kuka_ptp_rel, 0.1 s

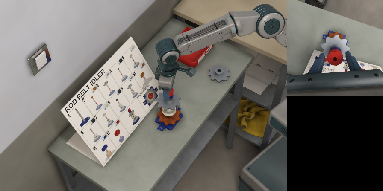R joints -39 46 32 61 -23 78 31, 429 516 189, 1 0 -100, -58 81 0, 54. Torso joints 454. Camera -399 1219 1621, 49 -35 -80, -64 -76 -6

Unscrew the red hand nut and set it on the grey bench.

PTP_REL {A1 -1.22, A2 -0.28, A3 -2.62, A4 -0.25, A5 2.05, A6 -0.07, A7 10.95}
